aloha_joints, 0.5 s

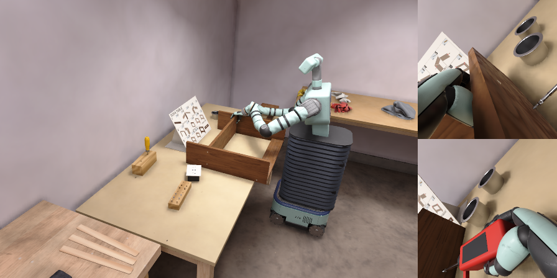R joints 33 22 -9 74 104 -46 47, 618 -114 774, 10 100 -1, 92 -10 -37, 31, tips -9 18 100, 19 59 105, 7 66 106. L joints 58 35 -44 100 43 -93 87, 618 102 825, 21 -1 -98, -98 1 -21, 12, tips 12 -25 104, 17 -50 106, 4 -50 106. Torso joints 173. Base. Camera 47 2126 1787, 32 -82 -47, -92 -38 4
[1.018, 0.619, -0.771, 1.745, 0.757, -1.617, 1.521, 0.15, 0.012, -0.025, 0.104, 0.017, -0.050, 0.106, 0.004, -0.050, 0.106, 0.578, 0.380, -0.165, 1.290, 1.810, -0.797, 0.819, 0.39, -0.009, 0.018, 0.100, 0.019, 0.059, 0.105, 0.007, 0.066, 0.106, 0.173, 0.000, 0.000, 0.000]

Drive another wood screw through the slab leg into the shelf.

[1.017, 0.612, -0.778, 1.747, 0.736, -1.614, 1.529, 0.00, 0.022, -0.069, 0.074, 0.016, -0.018, 0.086, 0.004, -0.032, 0.096, 0.583, 0.370, -0.175, 1.290, 1.799, -0.788, 0.830, 0.21, 0.001, 0.039, 0.097, 0.018, 0.052, 0.103, 0.004, 0.053, 0.103, 0.173, 0.000, 0.000, 0.000]
